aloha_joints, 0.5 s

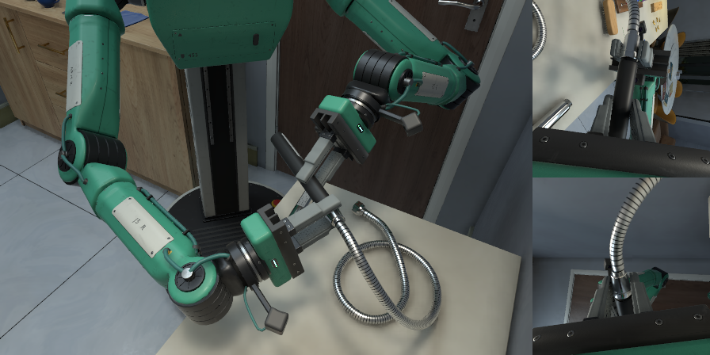R joints 54 9 -44 54 -35 75 -5, 695 54 188, -21 94 28, 2 29 -96, 23. L joints 52 38 -49 114 61 -55 78, 622 47 185, 49 -71 -51, 2 -58 81, 23. Torso joints 640. Camera 1063 -137 605, -73 19 -66, 25 97 1
[0.907, 0.657, -0.858, 1.995, 1.072, -0.965, 1.355, 0.21, 0.944, 0.160, -0.766, 0.940, -0.614, 1.303, -0.087, 0.21, 0.640]

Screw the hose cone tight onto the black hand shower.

[0.905, 0.659, -0.857, 1.997, 1.071, -0.961, 1.354, 0.00, 1.144, 0.289, -1.007, 1.097, -0.872, 1.196, 0.205, 0.18, 0.641]
